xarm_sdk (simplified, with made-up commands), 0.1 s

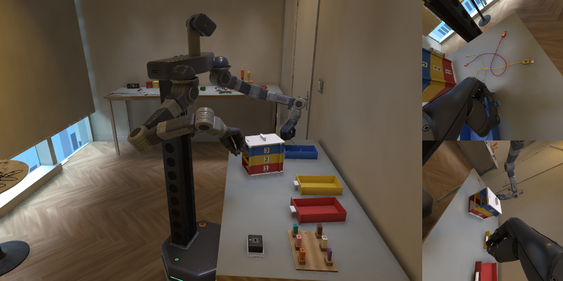R 359 -307 1093, 42 13 -90, -4 99 13, 0, tips 15 42 124, 21 51 126, 5 50 125, -12 51 122, -28 53 109. L 467 383 906, 25 16 -95, 79 54 30, 1, tips 18 -34 107, 19 -55 108, 6 -45 63, -10 -43 56, -22 -42 51. Base. Camera 724 -1329 1570, -39 84 -36, 91 41 -4
right.set_servo_cartesian([358.8, -307.4, 1092.7, 172.0, 24.8, 179.2])
right.set_gripper_position(0)
right.move_thumb(14.7, 41.7, 123.7)
right.move_index(21.5, 51.4, 125.7)
right.move_middle(4.6, 49.6, 125.1)
right.move_ring(-12.3, 51.2, 121.9)
right.move_little(-28.0, 53.2, 108.9)
left.set_servo_cartesian([467.2, 382.9, 906.4, 162.7, 0.3, 124.4])
left.set_gripper_position(12)
left.move_thumb(18.1, -33.7, 107.1)
left.move_index(18.6, -55.0, 108.4)
left.move_middle(6.4, -45.1, 62.6)
left.move_ring(-9.9, -43.1, 55.9)
left.move_little(-21.8, -41.7, 50.6)
base.move(0.0, 0.0, 0.0)

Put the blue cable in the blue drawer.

right.set_servo_cartesian([359.0, -307.4, 1092.6, 171.9, 24.8, 179.2])
right.move_thumb(15.6, 44.3, 122.9)
right.move_index(20.7, 48.1, 124.5)
right.move_middle(4.6, 48.9, 124.7)
right.move_ring(-12.3, 51.3, 121.9)
right.move_little(-27.9, 54.0, 108.9)
left.set_servo_cartesian([488.7, 380.0, 904.0, 159.9, 0.5, 115.3])
left.set_gripper_position(0)
left.move_thumb(17.9, -41.5, 102.1)
left.move_index(20.7, -46.3, 103.0)
left.move_middle(6.4, -45.2, 62.5)
left.move_ring(-10.0, -43.2, 55.8)
left.move_little(-21.4, -41.8, 50.4)
base.move(0.1, -0.1, 0.0)
